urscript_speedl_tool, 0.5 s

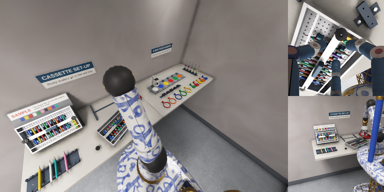R -139 626 494, -1 100 0, 84 1 -54, 40, tips 0 -28 147, 24 14 146, -24 14 147. Base. Camera 733, 0 71 71, 100 0 0

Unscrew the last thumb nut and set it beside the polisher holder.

speedl(in_tool([0.032, -0.002, -0.002, 0.01, 0.01, 0.32]), a=5)
rq_move(183)
set_thumb([0.000, 0.000, 0.000])
set_index([0.000, 0.000, 0.000])
set_middle([0.000, 0.000, 0.000])
set_base([0.000, 0.000, 0.000])
